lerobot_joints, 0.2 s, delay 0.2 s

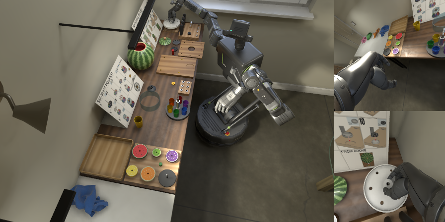R joints 121 121 -83 64 79 -82 22, 138 -806 76, 25 34 -91, 29 -92 -26, 16, tips 15 24 124, 15 66 125, 7 44 66, -10 40 59, -21 40 54. L joints 127 70 -67 107 90 -103 36, 432 347 321, 1 0 -100, -100 0 0, 33, tips 15 -13 125, 15 -80 126, 6 -43 74, -10 -41 66, -22 -39 59. Torso joints 174. Base. Camera 982 818 1314, -23 -50 -83, -89 46 -3
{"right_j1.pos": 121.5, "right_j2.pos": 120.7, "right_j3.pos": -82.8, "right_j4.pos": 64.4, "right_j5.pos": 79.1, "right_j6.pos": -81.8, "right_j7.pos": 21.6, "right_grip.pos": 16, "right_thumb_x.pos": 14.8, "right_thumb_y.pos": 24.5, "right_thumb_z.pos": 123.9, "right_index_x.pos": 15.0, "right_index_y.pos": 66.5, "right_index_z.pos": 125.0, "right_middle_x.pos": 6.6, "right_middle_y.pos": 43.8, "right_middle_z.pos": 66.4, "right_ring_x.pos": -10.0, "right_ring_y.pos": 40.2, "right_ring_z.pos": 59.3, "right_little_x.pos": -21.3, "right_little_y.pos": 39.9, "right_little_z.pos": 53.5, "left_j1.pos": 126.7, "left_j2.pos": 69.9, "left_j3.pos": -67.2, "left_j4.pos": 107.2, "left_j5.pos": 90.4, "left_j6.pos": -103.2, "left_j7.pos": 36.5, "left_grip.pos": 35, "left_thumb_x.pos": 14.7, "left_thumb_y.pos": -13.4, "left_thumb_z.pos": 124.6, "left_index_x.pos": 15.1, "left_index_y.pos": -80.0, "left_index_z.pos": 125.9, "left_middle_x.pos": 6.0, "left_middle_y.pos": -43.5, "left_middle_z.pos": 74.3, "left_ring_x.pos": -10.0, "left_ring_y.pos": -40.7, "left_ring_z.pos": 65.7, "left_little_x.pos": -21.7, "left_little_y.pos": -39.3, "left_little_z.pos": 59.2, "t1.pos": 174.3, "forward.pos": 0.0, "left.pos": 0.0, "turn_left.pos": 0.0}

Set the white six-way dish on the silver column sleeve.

{"right_j1.pos": 116.5, "right_j2.pos": 112.7, "right_j3.pos": -67.7, "right_j4.pos": 68.3, "right_j5.pos": 77.5, "right_j6.pos": -94.9, "right_j7.pos": 26.0, "right_grip.pos": 1, "right_thumb_x.pos": 16.9, "right_thumb_y.pos": 43.7, "right_thumb_z.pos": 118.4, "right_index_x.pos": 18.0, "right_index_y.pos": 47.5, "right_index_z.pos": 118.5, "right_middle_x.pos": 6.6, "right_middle_y.pos": 44.8, "right_middle_z.pos": 63.0, "right_ring_x.pos": -9.9, "right_ring_y.pos": 41.9, "right_ring_z.pos": 55.9, "right_little_x.pos": -21.3, "right_little_y.pos": 40.9, "right_little_z.pos": 51.5, "left_j1.pos": 126.6, "left_j2.pos": 70.0, "left_j3.pos": -67.2, "left_j4.pos": 107.3, "left_j5.pos": 90.4, "left_j6.pos": -103.2, "left_j7.pos": 36.5, "left_grip.pos": 35, "left_thumb_x.pos": 14.5, "left_thumb_y.pos": -13.5, "left_thumb_z.pos": 124.6, "left_index_x.pos": 15.2, "left_index_y.pos": -79.5, "left_index_z.pos": 125.9, "left_middle_x.pos": 6.1, "left_middle_y.pos": -43.5, "left_middle_z.pos": 74.4, "left_ring_x.pos": -10.0, "left_ring_y.pos": -40.4, "left_ring_z.pos": 65.1, "left_little_x.pos": -21.4, "left_little_y.pos": -39.4, "left_little_z.pos": 59.3, "t1.pos": 174.6, "forward.pos": 0.0, "left.pos": 0.0, "turn_left.pos": 0.0}
